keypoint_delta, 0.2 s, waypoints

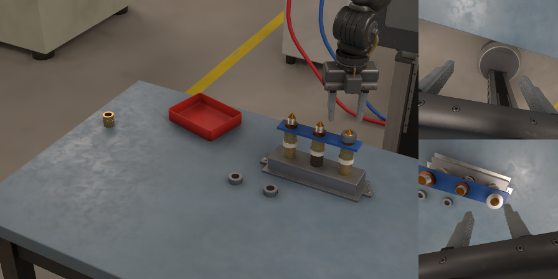R 291 802 1302, -1 100 0, 100 1 1, 51. L 643 734 1357, 0 100 0, -89 0 46, 110. Base. Camera 1851, 0 55 83, 100 1 0

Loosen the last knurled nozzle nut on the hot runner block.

R511528502502501514500500485 L499500500 B500500500
